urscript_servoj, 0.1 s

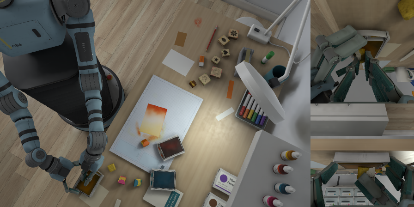R joints 40 -12 46 28 -49 -52, 607 9 21, 55 54 -64, -70 71 0, 110. L joints 42 -9 56 23 -64 -45, 607 23 53, 50 -50 -71, 71 70 0, 11. Torso joints 281. Camera 664 313 1087, -27 8 -96, 29 96 0
servoj([0.7068, -0.2034, 0.7993, 0.4931, -0.8639, -0.9028]) # right
rq_move(22) # right
servoj([0.7276, -0.1641, 0.9710, 0.4061, -1.1117, -0.7887]) # left
rq_move(231) # left
set_torso([0.281])

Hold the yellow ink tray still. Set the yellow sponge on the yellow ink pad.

servoj([0.7105, -0.2033, 0.7882, 0.4948, -0.8581, -0.9061]) # right
rq_move(42) # right
servoj([0.7288, -0.1650, 0.9534, 0.4060, -1.0927, -0.7929]) # left
rq_move(232) # left
